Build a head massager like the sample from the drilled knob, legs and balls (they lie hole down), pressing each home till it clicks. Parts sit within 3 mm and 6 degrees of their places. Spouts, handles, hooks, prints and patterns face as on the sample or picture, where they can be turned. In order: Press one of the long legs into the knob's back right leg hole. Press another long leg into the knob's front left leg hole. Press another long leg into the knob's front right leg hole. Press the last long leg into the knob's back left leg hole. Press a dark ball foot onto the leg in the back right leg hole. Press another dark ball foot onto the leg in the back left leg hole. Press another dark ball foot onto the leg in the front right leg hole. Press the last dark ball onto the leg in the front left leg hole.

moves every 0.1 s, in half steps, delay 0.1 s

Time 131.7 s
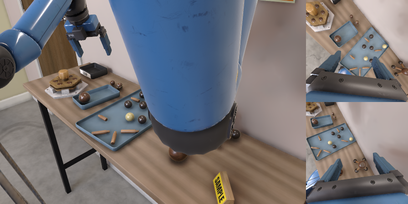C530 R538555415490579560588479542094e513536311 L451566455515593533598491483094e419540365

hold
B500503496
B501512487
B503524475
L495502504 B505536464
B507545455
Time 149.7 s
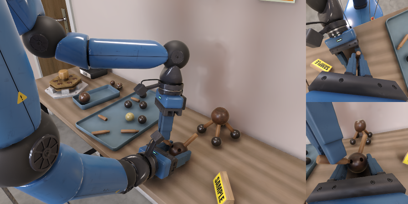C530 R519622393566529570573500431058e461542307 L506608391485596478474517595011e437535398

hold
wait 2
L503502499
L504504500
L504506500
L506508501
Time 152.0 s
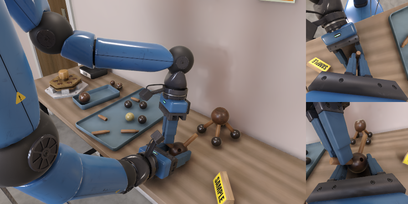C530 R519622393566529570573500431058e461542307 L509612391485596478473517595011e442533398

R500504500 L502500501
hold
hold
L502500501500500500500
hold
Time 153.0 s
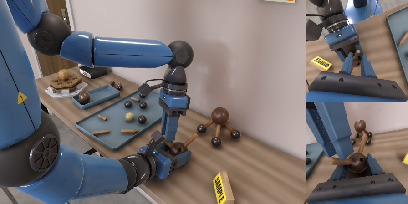C530 R519622393566529570573500431058e461542307 L509607393486597479474517595027e439535398

L412482548511502483500
L396508553513502480500
L391520555514502478500
L393522556515502476500
L394522554517500477500
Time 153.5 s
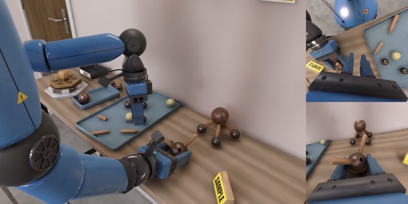C530 R519622393566529569572500431058e461542307 L485604406503599489477512597022e405542396

L394522552516500479500
L400522550516502479500
L412524545515502481500
L434526533509500487500
L460526519507500492500
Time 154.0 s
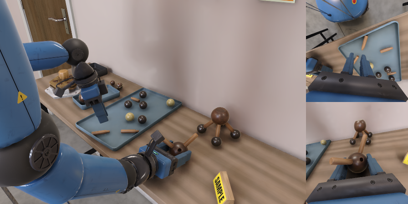C530 R519622393566529569572500431058e461542307 L457610420523597502480502598022e375536379

L483516511
L495506504
hold
hold
L502514501
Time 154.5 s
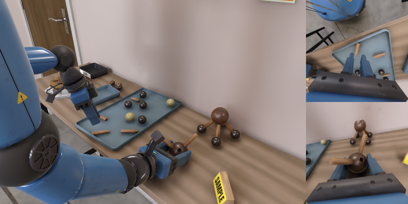C530 R519622393566529569573500431058e461542307 L451613422527596505480500598022e374535373

L504530502
L504536500
L504538500
L504534502
L504528502
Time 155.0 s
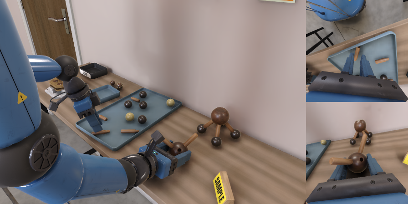C530 R519622393566529569573500431058e461542307 L452622423527596505480500598022e376536375

L502520501
L502512501
L502506501
hold
hold
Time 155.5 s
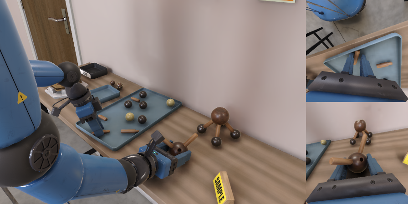C530 R519622393566529569573500431058e461542307 L453626423527596505480500598022e378537377

L500500500500500500478
hold
hold
hold
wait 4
L503478499
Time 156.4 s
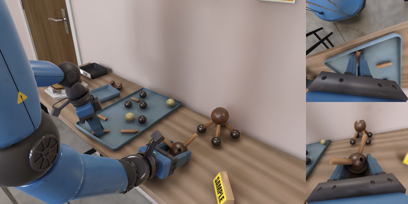C530 R519622393566529569573500431058e461542307 L453626423527596505480500598011e378537377

L504454497498496499500
L516432488486480501500
L531418476473462504500
L545420467463448505500
L553434461457438508500
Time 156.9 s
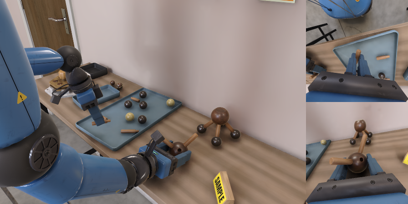C530 R519622393566529570573500431058e461542307 L456612420526597500465510593011e376536377

L561448455454436514500
L564460453452436517500
L567472452455434521500
L571478450455434524500
L580480445455438528500
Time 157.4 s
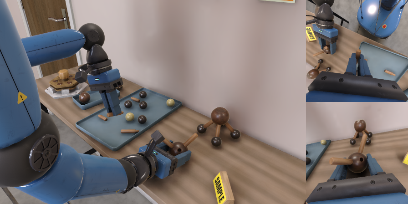C530 R519622393566529569573500431058e461542307 L472598408521594474417531546011e389541388

L587482440458440532500
L594486435463446530500
L601490432470456527500
L604504434480474516500
L604520438492488507500
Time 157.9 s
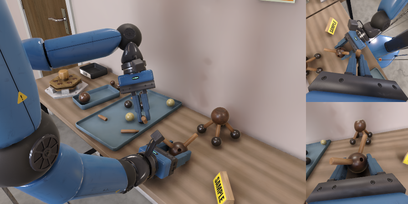C530 R519622393566529569572500431058e461542307 L497594391516585451401512488011e411542397

L590544451
L573560467
L544560485
L518548501
L503528506
